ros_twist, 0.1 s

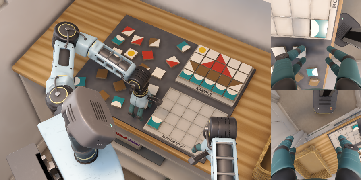R 372 -175 335, 0 0 -100, 0 100 0, 112, tips 19 -66 131, 19 66 131, -19 66 131, -19 -66 131. L 361 241 68, 1 -1 -100, -85 -53 0, 54, tips 18 35 131, 19 -35 131, -19 -35 131, -19 35 131. Base. Camera -41 -523 1509, 25 50 -83, 87 -50 -4

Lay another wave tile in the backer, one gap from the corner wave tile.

right_twist: {linear: {x: 0.000, y: 0.000, z: 0.000}, angular: {x: 0.00, y: 0.00, z: 0.00}}
right_gripper: {position: 0.112}
right_thumb: {thumb_x: 0.000, thumb_y: 0.000, thumb_z: 0.000}
right_index: {index_x: 0.000, index_y: 0.000, index_z: 0.000}
right_middle: {middle_x: 0.000, middle_y: 0.000, middle_z: 0.000}
right_ring: {ring_x: 0.000, ring_y: 0.000, ring_z: 0.000}
left_twist: {linear: {x: -0.101, y: 0.208, z: -0.005}, angular: {x: -0.02, y: -0.01, z: 0.21}}
left_gripper: {position: 0.054}
left_thumb: {thumb_x: 0.000, thumb_y: 0.000, thumb_z: 0.000}
left_index: {index_x: 0.000, index_y: 0.000, index_z: 0.000}
left_middle: {middle_x: 0.000, middle_y: 0.000, middle_z: 0.000}
left_ring: {ring_x: 0.000, ring_y: 0.000, ring_z: 0.000}
cmd_vel: {linear: {x: 0.000, y: 0.000}, angular: {z: 0.00}}
